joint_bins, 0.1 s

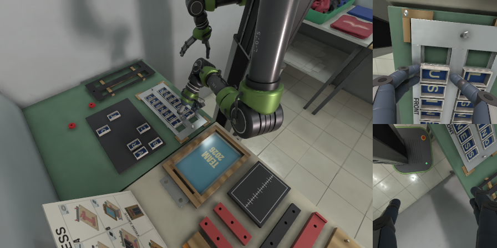R joints 2 -62 143 -1 -109 -2, 80 -221 1013, 22 0 -98, 98 0 22, 126, tips 0 -75 146, 12 74 147, -12 74 147. L joints -83 -27 107 -36 -97 -66, 165 60 875, 0 0 -100, 87 50 0, 55, tips 0 37 145, 12 -36 146, -12 -36 146. Torso joints 803. Base. Camera 300 590 1534, -14 -57 -81, -98 18 4

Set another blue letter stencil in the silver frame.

128 128 128 128 128 128 255 128 128 128 128 128 128 128 128 128 128 128 129 128 127 128 118 128 128 128 128 128 128 128 128 128 128 128 128 128
